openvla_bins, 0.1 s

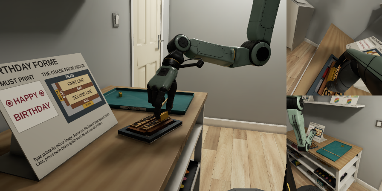R 71 60 926, -4 97 24, -56 17 -81, 33, tips 20 21 149, 19 91 150, 8 54 75, -13 51 67. Base. Camera 349, 0 -97 -24

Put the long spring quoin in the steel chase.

128 130 123 127 130 128 38 128 128 128 128 128 128 128 128 128 128 128 128 128 128 128
